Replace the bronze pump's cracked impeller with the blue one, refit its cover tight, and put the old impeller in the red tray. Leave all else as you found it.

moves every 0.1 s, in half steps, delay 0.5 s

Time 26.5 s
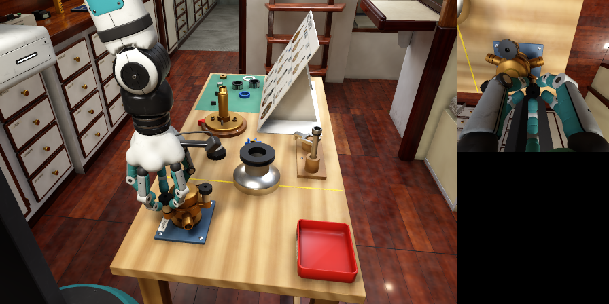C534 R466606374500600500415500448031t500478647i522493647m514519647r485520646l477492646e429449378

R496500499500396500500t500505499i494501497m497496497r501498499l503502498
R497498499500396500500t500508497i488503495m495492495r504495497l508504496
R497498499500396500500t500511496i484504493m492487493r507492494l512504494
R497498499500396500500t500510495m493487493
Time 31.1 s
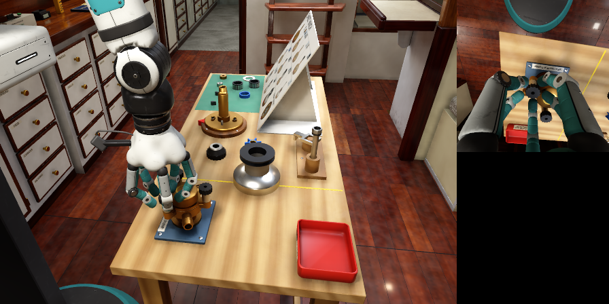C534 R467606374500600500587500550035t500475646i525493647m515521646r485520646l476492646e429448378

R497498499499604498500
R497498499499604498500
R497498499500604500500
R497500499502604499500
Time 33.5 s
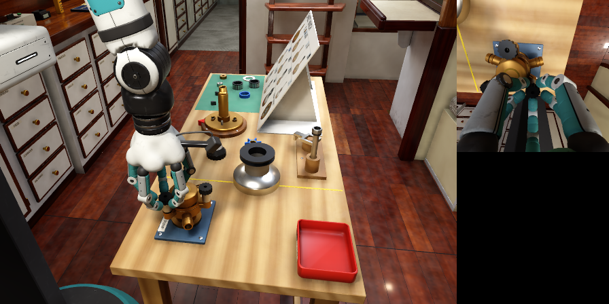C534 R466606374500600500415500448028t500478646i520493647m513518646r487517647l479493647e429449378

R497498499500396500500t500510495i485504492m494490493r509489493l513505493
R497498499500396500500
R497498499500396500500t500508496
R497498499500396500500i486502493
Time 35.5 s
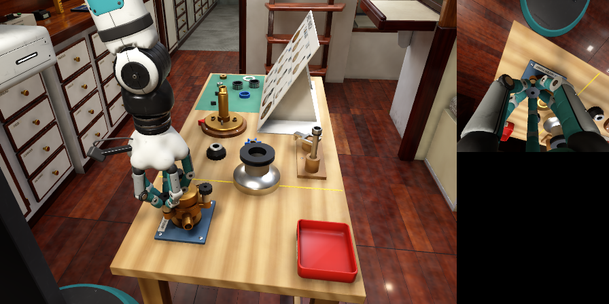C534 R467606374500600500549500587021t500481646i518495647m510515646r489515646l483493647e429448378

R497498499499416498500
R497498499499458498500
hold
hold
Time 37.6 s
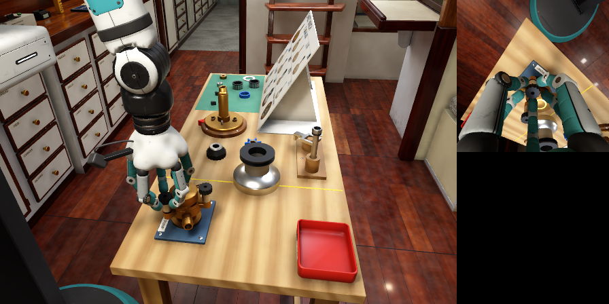C534 R466606374500600500555500583033t500476646i524492647m514519647r486520647l477492647e429448378

R497498499502604499500
R497498499500604500500
R497500499500602500500
R497500499500602500500
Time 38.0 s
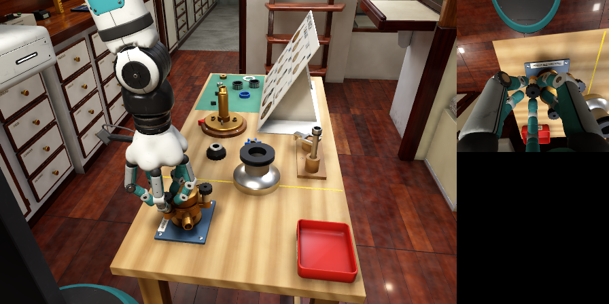C534 R467606374500600500596500528034t500475646i524492646m515520647r485520647l476492647e429448378

R497498499500604500500
R497498499499604498500
R497498499499604498500
R497498499500604500500
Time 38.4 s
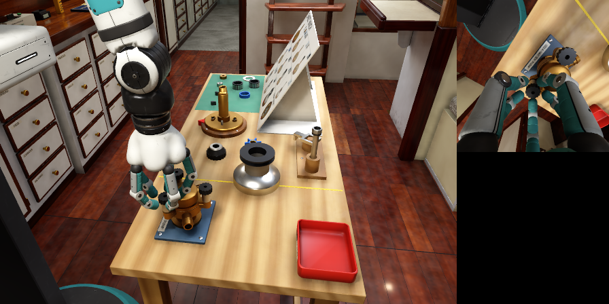C534 R467606374500600500587500451034t500475646i524492646m515520647r485520647l476492647e429448378

R497498499502604499500
R497498499502604499500
R497498499500604500500
R497498499500600500500
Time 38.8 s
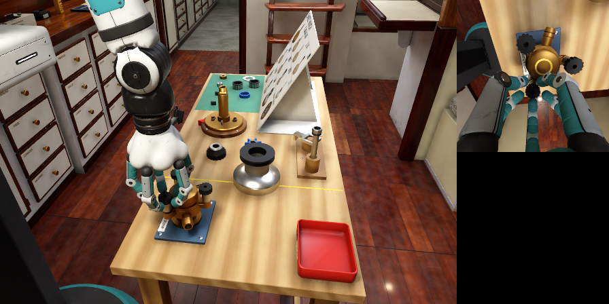C534 R467606374500600500526500404034t500475646i524492646m515520647r485520647l476492647e429448378

R497498499500566500500
R497498499500526500500
hold
hold
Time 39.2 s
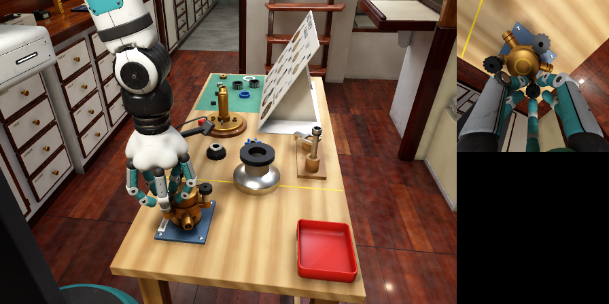C534 R466606374500600500449500414034t500475646i524492646m515520647r485520647l476492647e429448377

Rt500501500m499500500r501499500l502500500
R497500499500498500500t500504500i496501500m497497500r503496500l505501500
R497500499500494500500t500505500m497496500l505502500
R497498499500486500500t500505500i496501500m497496500r503496500l505502500
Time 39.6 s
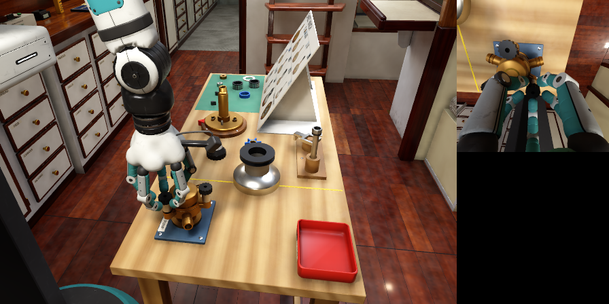C534 R467606374500600500414500449034t500475646i524492646m515520647r485520647l476492647e429448377

R497498499500452500500t500505500i496501500m497496500r503495500l506502500
R497498499500416500500t500505500i496502500m497496500r503496500l506502500
R497498499500400500500t500501500i499500500m499499499r501499499l502501499
R497500499500398500500t500504497i495501497m497494496r505496496l506503496
R497500497500396500500t500507496i489501494m495490494r509493494l510505493
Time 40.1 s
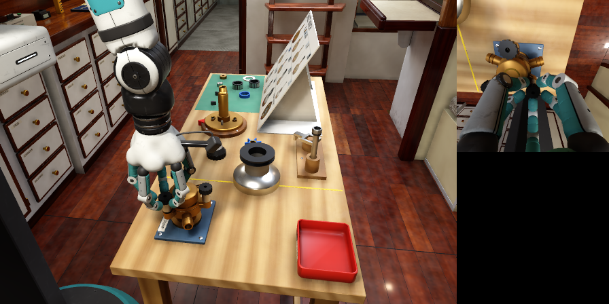C534 R466606374500600500415500447029t500478646i521493646m513518647r487518647l479493647e429449378

R499498496500396500500t500509495i487502493m494487493r510491493l512507492
R499496498502396499500i486501493m497486493
R500496500502396499500i486497494m500485494r511495495l509510494
R499496498499396498500i485493494m502484494r514497495l507513495
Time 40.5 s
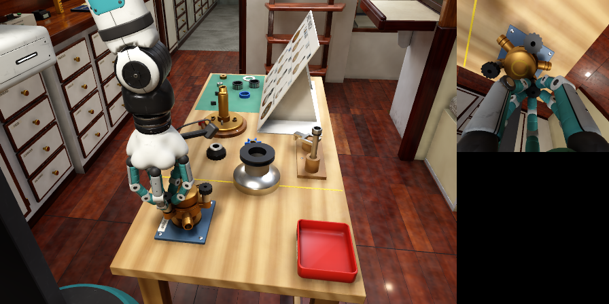C534 R466606375500600500463500407024t500480647i520495647m511517648r487515647l483493648e429449378

R500496500499394498500i484493493m504483494r515498495l506515495
R500496500500394500500i484492494r514500496l506514495
R500496500500394500500
R499498503500394500500i485495493m503483494r514499495l508509495
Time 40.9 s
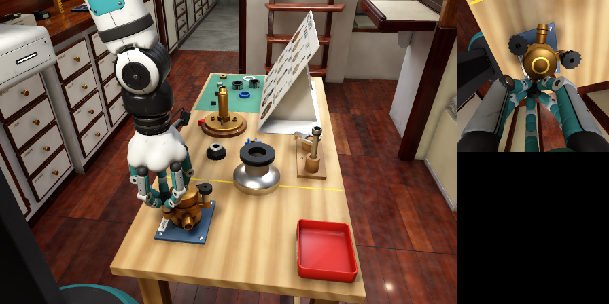C534 R466606374500600500540500408021t500482646i520499646m506519646r486511646l486490646e429449377

R496498501500394500500i484498492l509504495
R496498501500394500500i486499493l510504494
R496498499500396500500i487501493m498487494l511501494
R496498499500396500500
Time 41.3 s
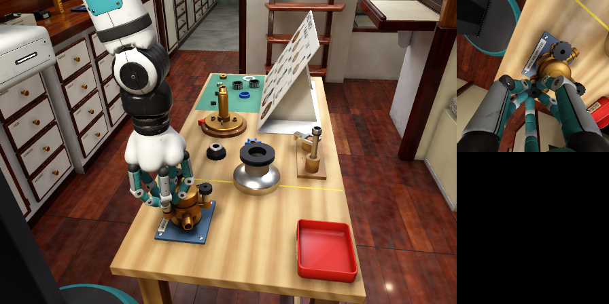C534 R466606374500600500589500455021t500482646i520496646m507518646r487511646l484495646e429448377

R497498499500394500500i488502494m495489494r513493493l511506493
R497498499500394500500i490502495m498487494r509491493l511511493
R498498501500394500500m496488494r512491493l510514493
R497498499500394500500
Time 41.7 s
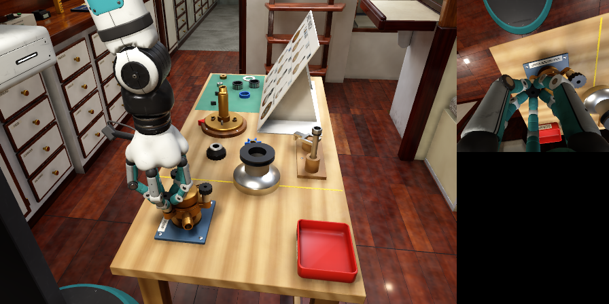C534 R467606374500600500595500532022t500481646i517492646m511515646r490515647l482497647e429448378

R497498499500394500500i489499495l509515493
R498498501500394500500
R496498499500394500500i487496494r516495493
R496498499499394498500
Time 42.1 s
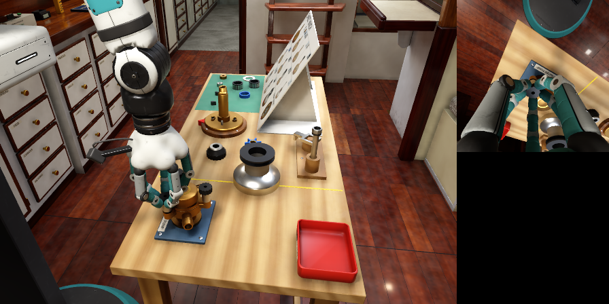C534 R466606374500600500544500590022t500482646i518495645m512515646r490516647l484491647e429448377

R495498497500394500500r514496493l510508494
R497498497500396500500i486495494r513495494l511503495
R495496497500426500500
R497492497499468498500m499488495r510494495l511505494
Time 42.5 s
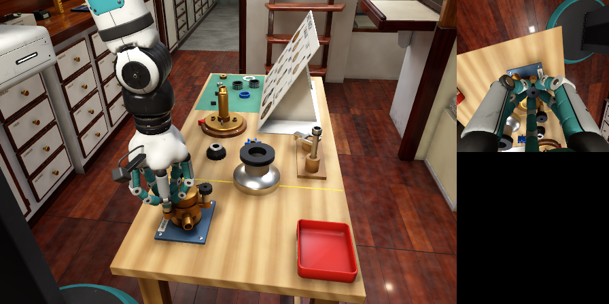C534 R467606374500600500467500594022t500482646i518494646m510517647r487514646l483494647e429448377

R497492499i489501494r508493494l512505493
R497490499
Ri490503495r508492494l513505493
Ri491507495m495490494r503490496l512500494
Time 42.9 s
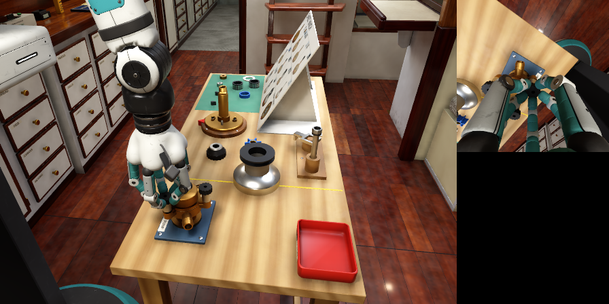C534 R466606374500600500407500537021t500480646i518494646m510515646r492516646l482497647e429448378

Ri491509495r500490496l512498495
Ri490510494m493491494r500489496l512497495
hold
R497494499i490510494r501490496l513497494
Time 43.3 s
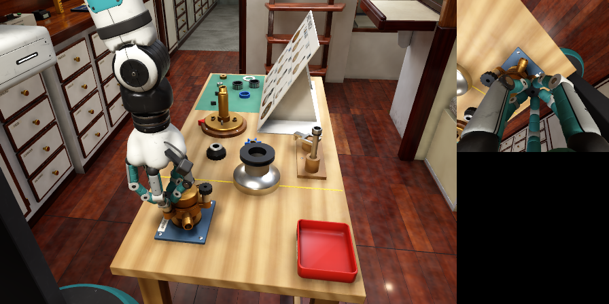C534 R466604374501600500405501530021t500481646i517488646m514513646r495517645l482499646e428447378

R497488499
R497482499
R499478498
R508472499500516500500t500510495i490509494r502490495
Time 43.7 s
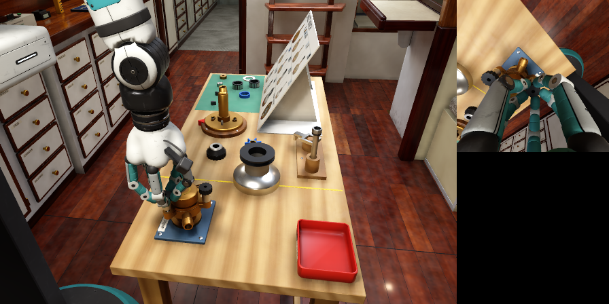C534 R466604374501600500404501530021t500480647i518490646m513513646r493516646l483497646e428447378

R520468502501536502500
R542468506500560500500
R562474510500582500500i490509494r502489495l514498493
R581482512500594500500
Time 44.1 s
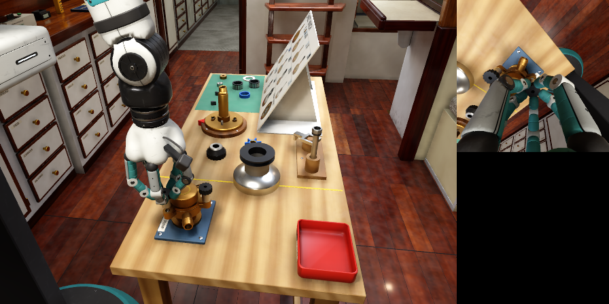C534 R466602374501600500405501530021t500480647i518492646m511514646r491515646l482495647e426446378

R592490513502596499500
R594506512502596499500
R592530513500600500500m498490495r503490495
R588550512499602498500
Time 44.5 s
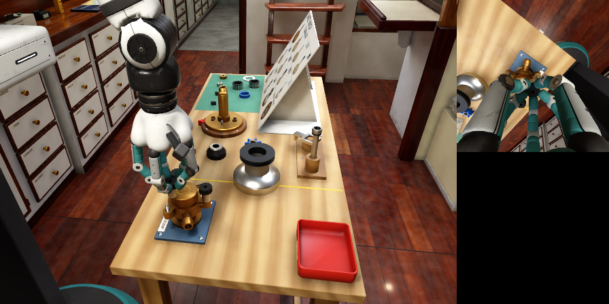C534 R472596375500600500416500554021t500480647i518492646m511515646r490515646l482495647e423444379

R583560511499600498500
R577562511499600498500
R570558509501600497500
R555550508501590497500
